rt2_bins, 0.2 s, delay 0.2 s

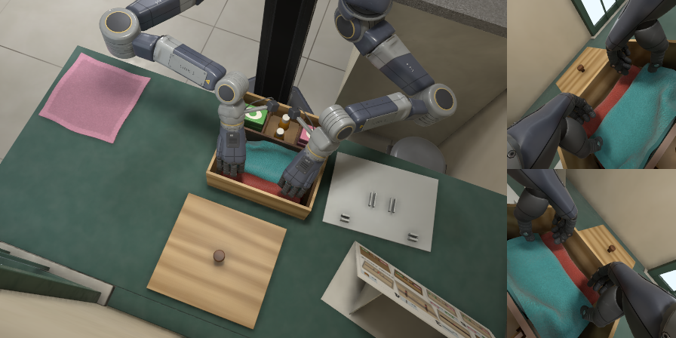R 483 24 83, -7 0 -100, 94 33 -6, 37, tips 14 21 124, 21 73 125, 4 73 125, -13 74 122, -27 75 109. L 484 182 84, -7 0 -100, -93 35 7, 37, tips 15 -21 124, 21 -73 125, 4 -73 125, -13 -73 122, -28 -75 110. Base. Camera 896 139 1130, -36 -6 -93, -32 94 7

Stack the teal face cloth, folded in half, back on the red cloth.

0 128 129 121 129 127 126 162 127 129 128 128 128 128 128 128 128 128 128 128 128 128 128 129 128 120 128 127 128 172 128 124 128 128 130 128 128 130 128 128 128 128 128 128 128 128 128 128
